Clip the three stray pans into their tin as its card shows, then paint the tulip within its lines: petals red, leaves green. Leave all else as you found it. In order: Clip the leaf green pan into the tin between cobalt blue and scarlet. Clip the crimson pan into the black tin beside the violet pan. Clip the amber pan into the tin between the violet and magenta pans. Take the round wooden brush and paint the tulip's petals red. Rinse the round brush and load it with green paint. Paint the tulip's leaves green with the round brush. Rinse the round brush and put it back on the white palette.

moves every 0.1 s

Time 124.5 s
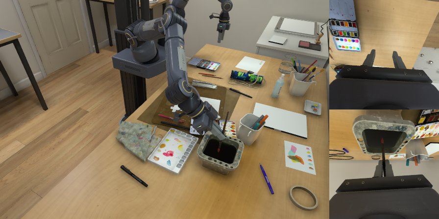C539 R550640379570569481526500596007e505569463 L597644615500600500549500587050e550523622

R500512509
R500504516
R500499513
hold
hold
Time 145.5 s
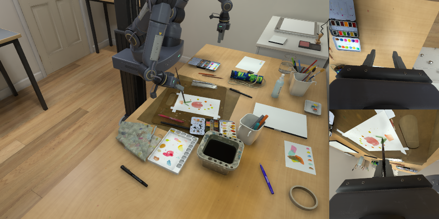C539 R521653477572561534438534570007e498544476 L597644615500600500549500587050e550523622

hold
hold
hold
hold
hold
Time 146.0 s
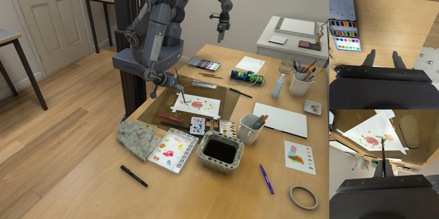C539 R521653477572560534438534570007e498544476 L597644615500600500549500587050e551523622

R500499500
R501497499
R505496493
R510497488
R510499488
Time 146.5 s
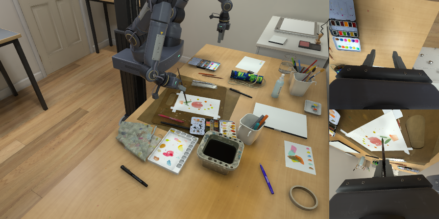C539 R524652474571561534437534570007e498543477 L598644615500600500549500587050e550523622

R507501491
R503502495
R501503499
R499502503
R497501506
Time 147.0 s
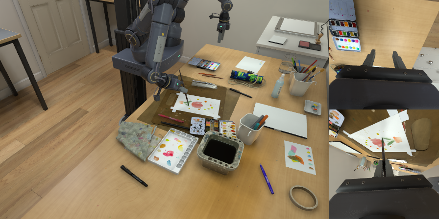C539 R525653473572561534438535570007e499545476 L597644615500600500549500587050e550523622

R495501508
R494501510
R492501511
R491500511
R491500509e501501500
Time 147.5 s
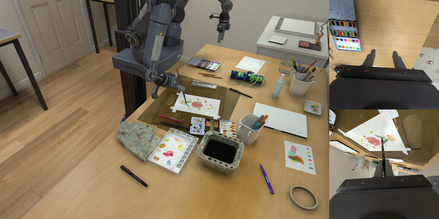C539 R522653477572561534438535570007e498544476 L597644615500600500549500587050e550523622

R491500507
R491500506
R492500505
R495498503
R499496500
